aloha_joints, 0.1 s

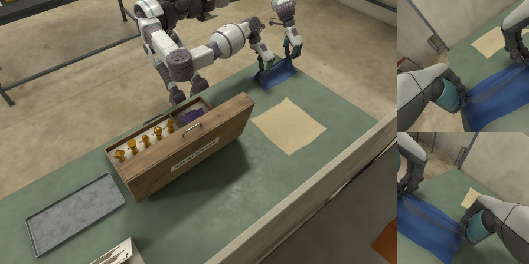R joints 130 14 -87 111 57 -95 94, 667 175 90, 1 0 -100, 100 2 1, 0, tips 21 52 151, 30 68 154, 6 66 153. L joints 118 80 -74 124 68 -70 45, 671 377 91, 0 0 -100, -100 2 0, 0, tips 23 -50 152, 30 -68 153, 6 -64 152. Torso joints 276. Base. Camera 1421 -769 1056, -51 33 -79, 58 81 -4
[2.058, 1.405, -1.293, 2.165, 1.180, -1.216, 0.791, 0.00, 0.023, -0.050, 0.152, 0.030, -0.068, 0.153, 0.006, -0.064, 0.152, 2.264, 0.243, -1.525, 1.942, 0.992, -1.661, 1.638, 0.00, 0.021, 0.052, 0.151, 0.030, 0.068, 0.154, 0.006, 0.066, 0.153, 0.276, 0.000, 0.000, 0.000]

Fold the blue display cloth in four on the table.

[2.084, 1.400, -1.274, 2.167, 1.213, -1.263, 0.790, 0.00, 0.025, -0.070, 0.143, 0.029, -0.053, 0.147, 0.007, -0.060, 0.150, 2.285, 0.244, -1.504, 1.947, 1.020, -1.676, 1.631, 0.00, 0.024, 0.071, 0.143, 0.029, 0.054, 0.148, 0.006, 0.061, 0.151, 0.276, 0.000, 0.000, 0.000]
